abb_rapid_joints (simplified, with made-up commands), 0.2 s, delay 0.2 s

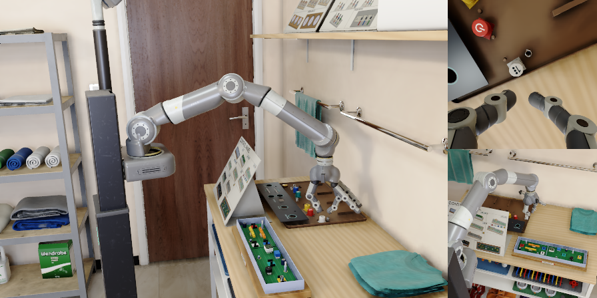R joints 20 62 -20 63 2 67 -21, 668 -366 80, 0 -3 -100, 78 -62 2, 16, tips 0 -20 176, 30 124 157, 0 19 179, -30 123 158. Torso joints 822. Base. Camera -190 -1717 738, 31 92 -26, 94 -33 -4
MoveAbsJ [20.0,62.5,-20.5,62.9,1.8,67.0,-20.8], v10, fine, tool0;
g_MoveTo 15.9;
Set_thumb [0.0,-20.5,176.0];
Set_index [30.3,124.2,157.3];
Set_middle [0.0,18.7,178.6];
Set_ring [-30.3,123.2,158.4];
Set_torso [822.0];
Set_base [0.0,0.0,0.0];

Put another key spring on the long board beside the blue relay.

MoveAbsJ [17.3,65.9,-20.4,58.3,2.9,67.9,-15.2], v100, fine, tool0;
g_MoveTo 15.8;
Set_thumb [0.0,-20.2,175.9];
Set_index [30.3,123.9,157.7];
Set_middle [0.0,18.9,178.5];
Set_ring [-30.3,125.0,157.2];
Set_base [0.1,0.0,0.0];
